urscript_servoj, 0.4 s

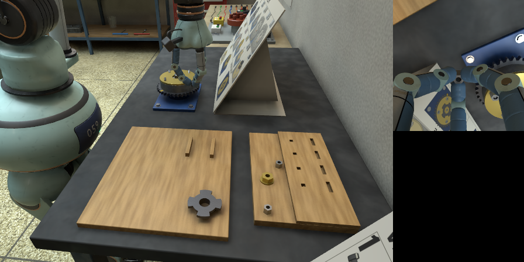R joints -4 10 127 -1 35 -119, 356 26 961, 0 0 -100, -56 83 0, 7, tips 0 -11 146, 10 5 146, -10 5 146. Torso joints 282. Base. Camera 443 -610 1246, -11 82 -57, 99 11 -3
servoj([-0.0727, 0.1805, 2.2167, -0.0186, 0.6156, -2.0762])
rq_move(243)
set_thumb([0.000, -0.011, 0.146])
set_index([0.010, 0.005, 0.146])
set_middle([-0.010, 0.005, 0.146])
set_torso([0.282])
set_base([0.000, 0.000, 0.0000])

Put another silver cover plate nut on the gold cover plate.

servoj([-0.2956, 0.0881, 2.3133, -0.0615, 0.6262, -2.5617])
rq_move(255)
set_thumb([0.000, -0.002, 0.141])
set_index([-0.002, -0.002, 0.138])
set_middle([0.002, -0.002, 0.139])
